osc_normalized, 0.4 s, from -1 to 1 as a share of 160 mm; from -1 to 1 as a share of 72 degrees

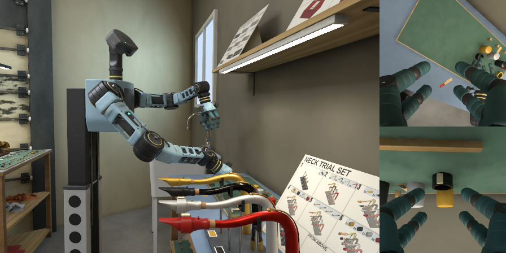R 646 -54 66, 77 16 -61, -20 98 0, 46, tips 18 -31 131, 19 31 131, -19 31 131, -19 -31 131. L 521 177 316, 26 -9 -96, 64 -73 24, 31, tips 19 23 130, 19 -24 131, -19 -23 131, -19 23 131. Base. Camera 450 -1362 427, -3 100 -7, 100 3 1

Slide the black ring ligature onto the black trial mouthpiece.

[0.162, 0.031, -0.131, 0.000, 0.000, 0.003, 0.21, -0.001, 0.018, 0.003, 0.000, -0.020, 0.001, 0.000, -0.015, 0.000, 0.000, 0.017, 0.000, 0.001, 0.002, -0.001, 0.000, 0.000, 0.000, 0.46, 0.000, 0.000, 0.000, 0.000, 0.000, 0.000, 0.000, 0.000, 0.000, 0.000, 0.000, 0.000, 0.000, 0.000, 0.000]
